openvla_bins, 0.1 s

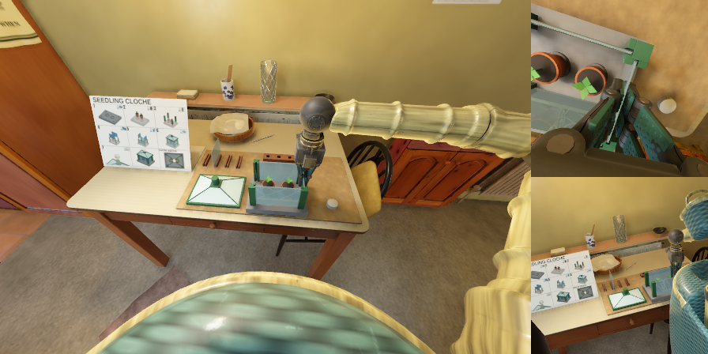R 129 5 611, 0 70 72, 100 7 -6, 3. Camera 1319, 0 -70 -72

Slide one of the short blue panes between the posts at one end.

128 128 128 128 128 128 47
